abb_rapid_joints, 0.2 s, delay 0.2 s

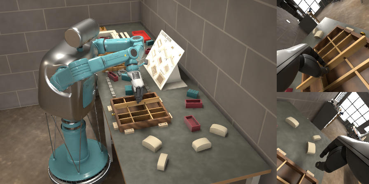R joints 146 36 -115 102 88 -104 116, 548 -268 198, 2 -3 -100, 47 -88 3, 7, tips 15 31 124, 15 63 125, 6 43 74. L joints 111 13 -93 101 71 -55 39, 498 -100 64, 4 -3 -100, -54 84 -5, 0, tips 16 -39 125, 17 -55 125, 7 -45 63. Torso joints 177. Base. Camera 841 -1464 978, -21 83 -52, 97 23 -2
T_ROB_R: MoveAbsJ [146.2,36.3,-115.2,102.3,87.7,-104.2,116.4], vmax, fine, tool0;
T_ROB_R: g_MoveTo 7.4;
T_ROB_R: Set_thumb [14.7,30.8,124.4];
T_ROB_R: Set_index [15.2,63.3,125.4];
T_ROB_R: Set_middle [6.3,43.1,73.8];
T_ROB_L: MoveAbsJ [110.6,12.7,-92.7,101.2,71.0,-55.1,38.5], vmax, fine, tool0;
T_ROB_L: g_MoveTo 0.0;
T_ROB_L: Set_thumb [16.2,-38.6,124.5];
T_ROB_L: Set_index [16.6,-54.6,124.9];
T_ROB_L: Set_middle [6.6,-44.8,63.1];
Set_torso [176.9];
Set_base [0.0,0.0,0.0];

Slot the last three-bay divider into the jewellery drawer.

T_ROB_R: MoveAbsJ [146.2,36.2,-115.2,102.3,87.7,-104.2,116.4], vmax, fine, tool0;
T_ROB_R: g_MoveTo 7.3;
T_ROB_R: Set_thumb [14.3,30.4,124.5];
T_ROB_R: Set_index [15.1,63.1,125.3];
T_ROB_R: Set_middle [5.9,43.7,73.1];
T_ROB_L: MoveAbsJ [109.5,12.9,-93.1,101.7,69.1,-54.4,39.8], vmax, fine, tool0;
T_ROB_L: g_MoveTo 0.4;
T_ROB_L: Set_thumb [16.9,-49.5,121.0];
T_ROB_L: Set_index [18.0,-45.4,121.4];
T_ROB_L: Set_middle [6.6,-44.9,63.1];
Set_base [-0.1,-0.1,0.0];
